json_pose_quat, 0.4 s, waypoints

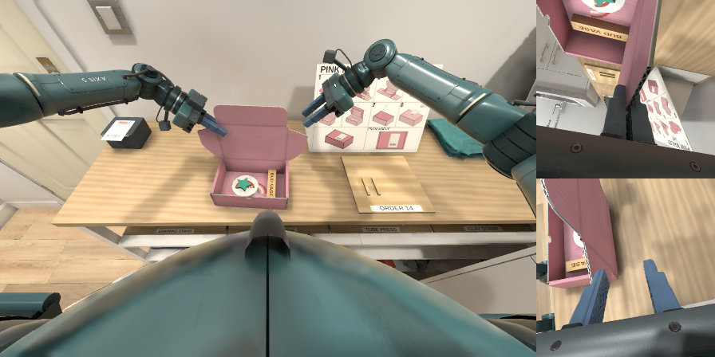R 583 -114 1031, 3 67 -74, 100 -4 0, 40. L 554 130 1008, -5 -76 -65, 100 -7 0, 2. Base. Head 0 53. Camera 104 0 1371, 60 0 -80, 0 -100 0
{"right": {"position": [0.583, -0.114, 1.031], "rotation": [0.249, -0.675, -0.645, -0.259], "gripper": 0.040}, "left": {"position": [0.554, 0.130, 1.008], "rotation": [0.286, 0.663, 0.620, -0.307], "gripper": 0.002}, "base": [0.000, 0.000, 0.000], "head": [-0.002, 0.921]}

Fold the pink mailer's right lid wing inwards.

{"right": {"position": [0.568, -0.100, 0.993], "rotation": [0.245, -0.676, -0.644, -0.260]}, "left": {"position": [0.554, 0.131, 1.008], "rotation": [0.287, 0.665, 0.619, -0.304], "gripper": 0.000}, "base": [0.000, 0.000, -0.001], "head": [-0.003, 0.920]}
